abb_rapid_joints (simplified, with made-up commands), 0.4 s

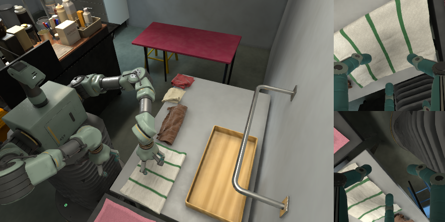R joints 126 22 -114 127 -86 71 138, 349 -54 883, -1 7 -100, -43 90 7, 75, tips 0 -46 147, 39 23 147, -40 23 147. L joints 110 13 -105 81 -98 98 -52, 533 23 890, -1 -3 -100, 7 -100 3, 75, tips 0 46 147, 39 -23 146, -40 -23 146. Torso joints 209. Base. Camera 844 -380 1769, -31 61 -73, 91 41 -4
T_ROB_R: MoveAbsJ [126.3,21.8,-114.3,127.1,-86.1,70.7,137.7], v10, fine, tool0;
T_ROB_R: g_MoveTo 75.3;
T_ROB_R: Set_thumb [0.0,-45.7,146.7];
T_ROB_R: Set_index [39.4,22.7,146.9];
T_ROB_R: Set_middle [-39.7,23.0,146.7];
T_ROB_L: MoveAbsJ [109.7,12.8,-104.7,80.7,-98.4,98.5,-51.8], v10, fine, tool0;
T_ROB_L: g_MoveTo 75.4;
T_ROB_L: Set_thumb [0.0,45.6,146.5];
T_ROB_L: Set_index [39.2,-23.2,146.1];
T_ROB_L: Set_middle [-39.8,-23.0,146.2];
Set_torso [209.4];
Set_base [0.0,0.0,0.0];

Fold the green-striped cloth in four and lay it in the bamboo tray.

T_ROB_R: MoveAbsJ [126.2,18.3,-114.0,127.1,-86.3,71.4,137.7], v40, fine, tool0;
T_ROB_R: g_MoveTo 78.5;
T_ROB_R: Set_thumb [0.0,-46.8,146.7];
T_ROB_R: Set_index [40.6,23.2,147.0];
T_ROB_R: Set_middle [-40.1,23.4,146.8];
T_ROB_L: MoveAbsJ [109.0,7.6,-106.3,74.6,-97.7,98.4,-73.1], v80, fine, tool0;
T_ROB_L: g_MoveTo 78.3;
T_ROB_L: Set_thumb [0.0,47.5,146.5];
T_ROB_L: Set_index [40.4,-23.4,146.1];
T_ROB_L: Set_middle [-39.9,-23.1,146.3];
Set_base [0.1,0.2,0.0];
